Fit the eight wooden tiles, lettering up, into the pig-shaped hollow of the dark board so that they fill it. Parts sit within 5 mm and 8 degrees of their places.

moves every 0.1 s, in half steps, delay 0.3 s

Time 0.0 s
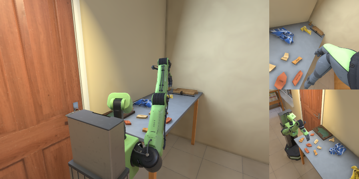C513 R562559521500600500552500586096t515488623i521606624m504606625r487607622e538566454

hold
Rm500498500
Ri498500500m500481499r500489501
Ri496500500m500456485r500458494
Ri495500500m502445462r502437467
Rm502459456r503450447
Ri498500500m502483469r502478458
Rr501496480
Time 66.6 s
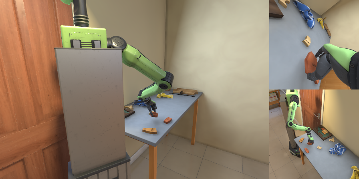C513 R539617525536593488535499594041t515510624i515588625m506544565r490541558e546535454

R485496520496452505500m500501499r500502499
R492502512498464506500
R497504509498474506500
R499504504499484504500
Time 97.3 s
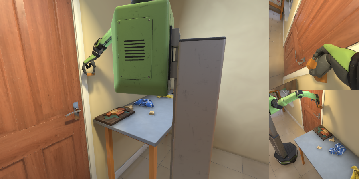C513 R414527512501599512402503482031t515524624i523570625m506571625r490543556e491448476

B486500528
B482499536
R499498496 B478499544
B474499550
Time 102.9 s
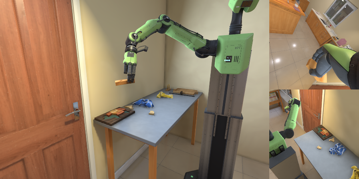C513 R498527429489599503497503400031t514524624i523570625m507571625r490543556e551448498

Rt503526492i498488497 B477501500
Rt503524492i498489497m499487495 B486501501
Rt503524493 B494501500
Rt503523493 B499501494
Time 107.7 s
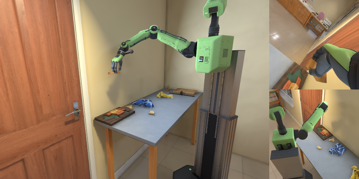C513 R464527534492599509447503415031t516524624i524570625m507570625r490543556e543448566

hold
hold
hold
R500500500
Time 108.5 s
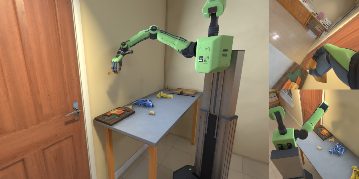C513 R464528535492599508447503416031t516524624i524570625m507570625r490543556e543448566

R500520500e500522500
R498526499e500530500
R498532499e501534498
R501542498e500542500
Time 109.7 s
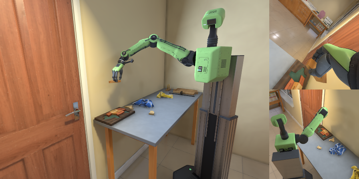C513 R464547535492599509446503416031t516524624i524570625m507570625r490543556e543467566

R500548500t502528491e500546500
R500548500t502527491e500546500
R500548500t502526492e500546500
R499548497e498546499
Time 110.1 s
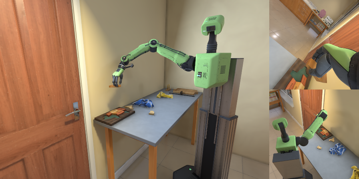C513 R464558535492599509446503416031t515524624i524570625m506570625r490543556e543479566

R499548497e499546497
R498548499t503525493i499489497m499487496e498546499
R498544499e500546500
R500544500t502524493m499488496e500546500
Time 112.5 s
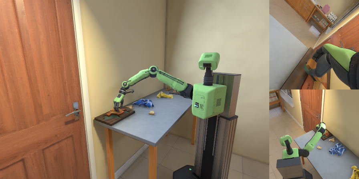C513 R464612535492599508447503415031t515524624i524570625m506570625r490543556e543533566

hold
R500500500t502523493m499489496
R500494500m500489496
R500488500499500497500i498490497
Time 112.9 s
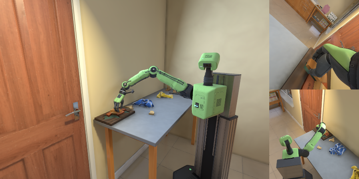C513 R464612535492599508447503415031t515524624i524569625m506570625r490543556e543533566

R500486500
hold
Rt503525493i499488497m499488496
Rt503526492i499487497m499487495
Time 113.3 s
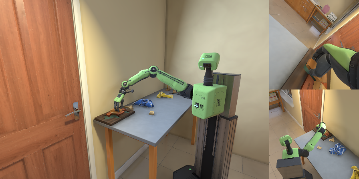C513 R464611535493599508447503415031t515524624i523570625m506571625r490543556e543533566

hold
R501506498e500506500
R501520498i499488497e500520500
R500534500t502525493m500488496e500534500
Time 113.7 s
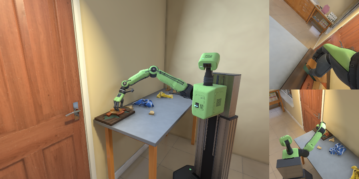C513 R464610535493599508447503415031t515524624i524570625m506570625r490543556e543533566

R498538499e500538500
R498526499e500528500
R500510500
Rt502523493i498489497
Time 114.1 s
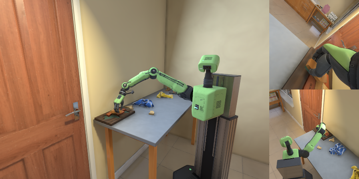C513 R464616535493599508447503415031t515524624i524570625m506570625r490543556e543539566

Rm499489496
Rt502522493
Rt502523493m499488496
R495502496501502504500t503524493i499488497
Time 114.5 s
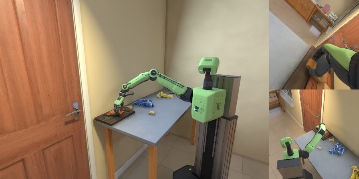C513 R464618535493599508447503415031t515524624i524570625m507571625r490543556e543540566

R484508490502506511500t503526492m500487496
R479510487505508516500
R486510491
R495506496t502525492
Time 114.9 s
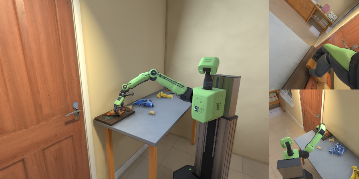C513 R463618535491599508446502416031t515524624i523570625m506570625r490543556e543540566

R500504500m499488495
Rt502524493
R501502498
R501502498502500501500
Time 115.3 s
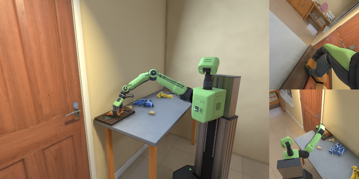C513 R461620533485598511443500418031t515524624i524570625m507571625r490543556e543540564

R500502500
hold
hold
hold
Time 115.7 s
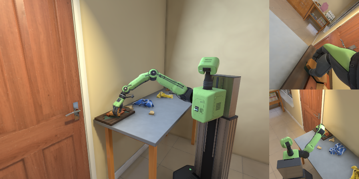C513 R461621533485598511443501418031t515524624i524570625m506570625r490543556e543540564

R501506498504498501500
R501514498506496502500
R500514500
R499508504
R500504506
R500504506
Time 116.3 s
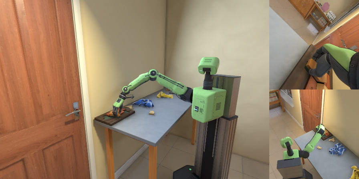C513 R461622533484598513445502417031t515524624i524570625m506570625r490543556e542541563

hold
R500504500
R501506498502500501500
R501506498
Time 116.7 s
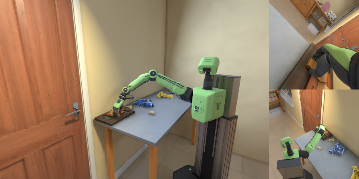C513 R461623535484598513445502417031t515524624i524570625m506570625r490543556e542541564

hold
hold
R500500500
hold
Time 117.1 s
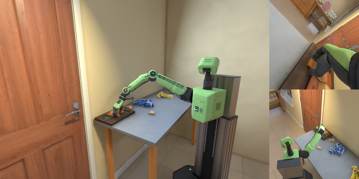C513 R461625535484598514445503417031t515524624i524570625m506570625r490543556e541542564

R500502500
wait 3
R500498500
R500496500
R500494500
R500492500
hold
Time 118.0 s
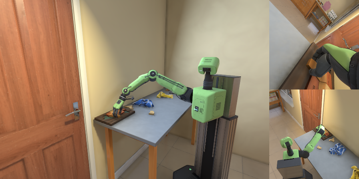C513 R461625535484598514445503417031t515524624i524570625m506570625r490543556e541542564

hold
R503498499500500500500
hold
R500498500
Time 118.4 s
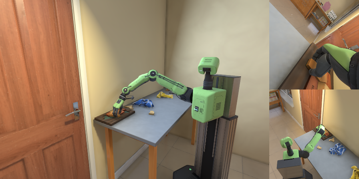C513 R461624535484598514445503417031t515524624i524570625m506570625r490543556e542541564

hold
R500500500
hold
R499502502
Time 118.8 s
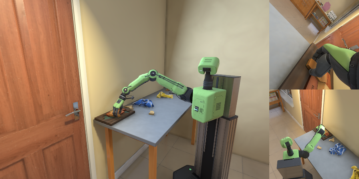C513 R461624535484598514445503417031t515524624i524570625m506570625r490543556e542541564

R499504502
R500506500503500499500
hold
hold
R500502500
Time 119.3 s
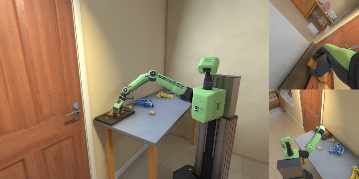C513 R461624535484598514445503417031t514524624i524570625m506571625r490543556e541542564

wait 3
R500498500
R500494500
R500492500t503525492m500488496
R500494500499500502500
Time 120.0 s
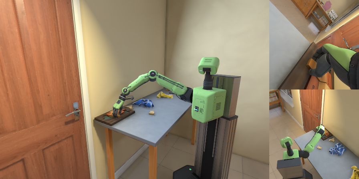C513 R460625535485598515445504417031t514524624i524570625m506571625r490543556e541542563

R502496501
hold
hold
hold
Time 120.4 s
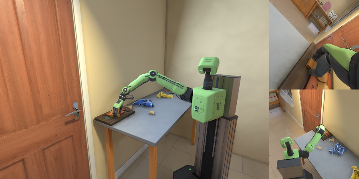C513 R460624535484598514445503416031t514524624i524570625m507571625r490543556e542542564

R502500501500500500500
hold
R502504501502498501500
R500506500
R500504500
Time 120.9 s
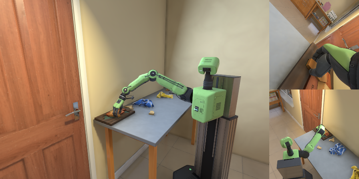C513 R461624535484598514445503416031t514524624i524570625m507571625r490543556e542542564

hold
R500502500
hold
Rt504524493
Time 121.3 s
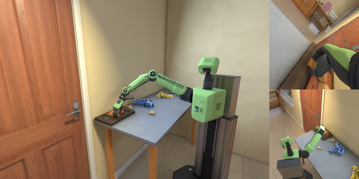C513 R461625535484598514446503416031t514524624i524570625m507571625r490543556e541542564

R500502500
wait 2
R500500500
R500498500
R500496500
R500494500
R500492500
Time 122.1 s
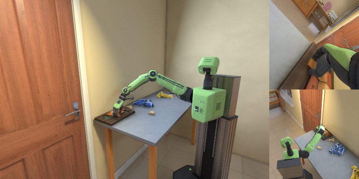C513 R461625535484598515446504416031t515524624i524570625m507571625r490543556e541542564

hold
hold
R502500501500502500500
hold
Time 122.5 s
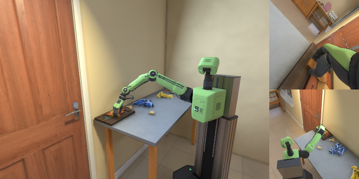C513 R461624535484598514446503416031t515524624i524570625m507571625r490543556e542542564

hold
R499500497
R495502496503502499500
R495504496
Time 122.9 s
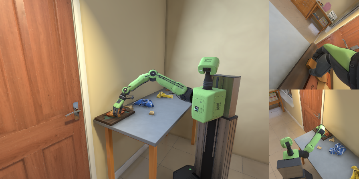C513 R461624535484598514446503416031t515524624i524570625m507571625r490543556e542542564

R499506497503502499500
hold
hold
R500500500
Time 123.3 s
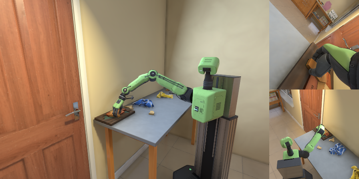C513 R460624535485598515445504417031t516524624i524570625m507571625r490543556e541542563

R500502500
hold
hold
hold
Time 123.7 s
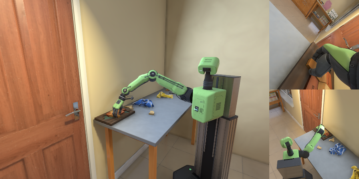C513 R460625535485598515445505417031t516524624i524570625m507571625r490543556e541542563

Rt501512497i499494498m499494498
R501498498t501500500i500499500m500499500
R501496498t500499500i500501500m500501500
R500494500500500500500t500498500i500503500m500503500
R500490500498500499500t500497500i500504500m500504500
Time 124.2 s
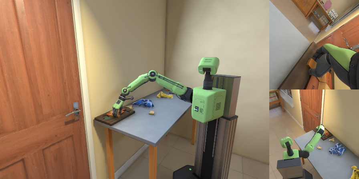C513 R460625535485598515445505417033t516523624i524570625m506571625r490543556e541542562

R500486500499500497500t500494500i500506500m500506500r500499502
R500478500497500497500i500504500m500503500r500499505
R500472500497500497500r500499506
R500472500497500497500t499499500r500499506
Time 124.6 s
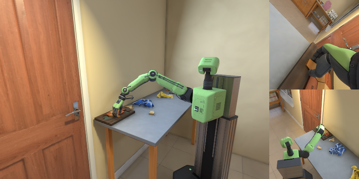C513 R460623535486598514445504417041t516519624i524575625m507576625r490543556e541542563

R500478500r500499505
R500488500499500497500r500499504
hold
hold
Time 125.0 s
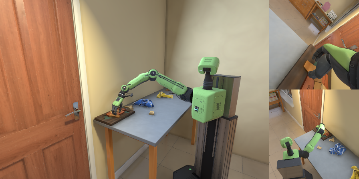C513 R460618535488599512445504417046t515516624i524577625m507577625r490541564e542540563

hold
Ri500502501
Rt500494501i498509502m499491497
Rt500483501i495519501m498475480
Rt500476499i493522499m499468460
Rt501479498i494519497m501480460
